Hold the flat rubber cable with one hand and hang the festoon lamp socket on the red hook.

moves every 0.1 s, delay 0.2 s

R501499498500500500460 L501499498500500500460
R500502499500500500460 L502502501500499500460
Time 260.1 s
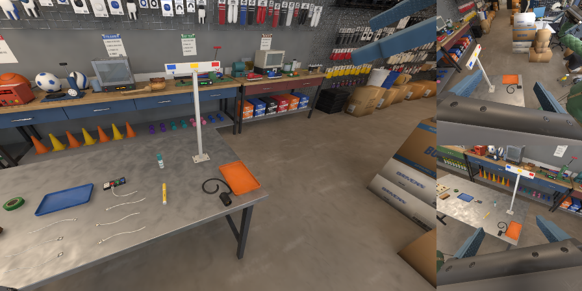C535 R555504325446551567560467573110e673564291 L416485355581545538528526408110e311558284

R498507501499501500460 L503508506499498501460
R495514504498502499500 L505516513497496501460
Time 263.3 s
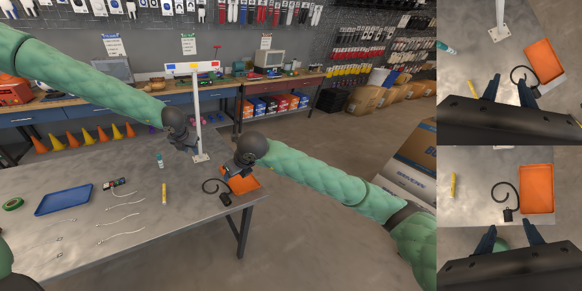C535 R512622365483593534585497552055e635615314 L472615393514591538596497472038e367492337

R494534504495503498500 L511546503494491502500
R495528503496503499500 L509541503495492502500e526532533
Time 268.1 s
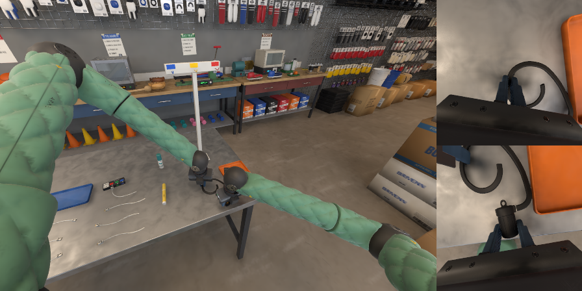C535 R509664367489597523590500544032e629632306 L479665395502597525600500492007e393519365

R500476499500500500504 L501478500501501499500
R500466500 L502469501502503498500
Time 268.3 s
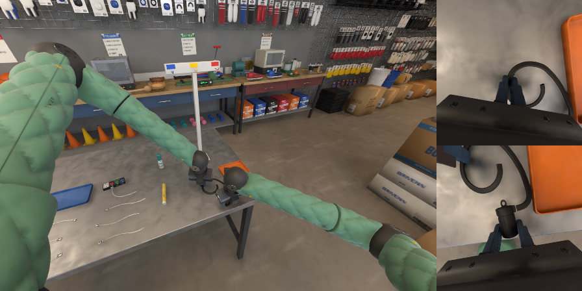C535 R509663367489597523590500544031e629632306 L479665394502597525600500492007e393519365

R501457504502501501500 L503464504504507497500
R501451511505502503500 L506462508505512495500
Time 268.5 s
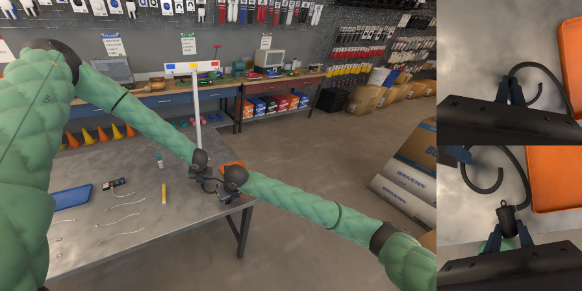C535 R509659366489597523590500544031e629630307 L479661394503597525600499492007e392516363

R502446517508503505500 L508462510506515494500
R502445520509503505500 L509462511507517493500
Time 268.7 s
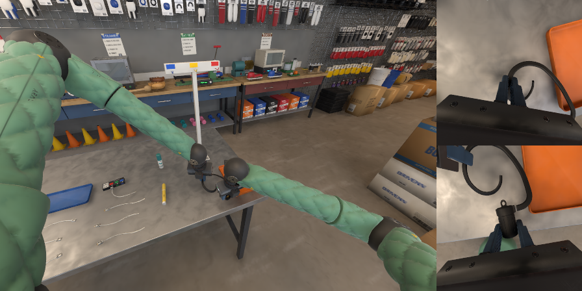C535 R509651367489596524590500543031e629627310 L480654395506596528599497487007e388512360

R503447521509503505500 L510462511507517493500e485487486
R503447522509503505500 L509462511507516493500e487486486
